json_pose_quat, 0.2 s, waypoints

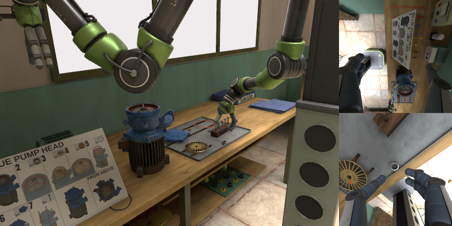R 437 -326 97, 0 0 -100, -55 -83 0, 41, tips 0 -30 146, 12 29 147, -12 29 147. L 474 510 538, 0 0 -100, 100 -7 0, 126, tips 0 75 145, 12 -74 147, -12 -74 147. Base. Camera -261 699 592, 71 -64 -31, -68 -73 -4
{"right": {"position": [0.437, -0.326, 0.097], "rotation": [0.000, -0.957, 0.289, 0.001], "gripper": 0.041, "thumb": [0.000, -0.030, 0.146], "index": [0.012, 0.029, 0.147], "middle": [-0.012, 0.029, 0.147]}, "left": {"position": [0.474, 0.510, 0.538], "rotation": [0.001, 0.732, 0.682, 0.000], "gripper": 0.126, "thumb": [0.000, 0.075, 0.145], "index": [0.012, -0.074, 0.147], "middle": [-0.012, -0.074, 0.147]}, "base": [0.000, 0.000, 0.000]}

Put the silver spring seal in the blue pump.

{"right": {"position": [0.440, -0.325, 0.066], "rotation": [0.000, -0.932, 0.363, 0.002], "gripper": 0.042, "thumb": [0.000, -0.030, 0.145], "index": [0.012, 0.028, 0.146], "middle": [-0.012, 0.028, 0.146]}, "left": {"position": [0.474, 0.509, 0.538]}}
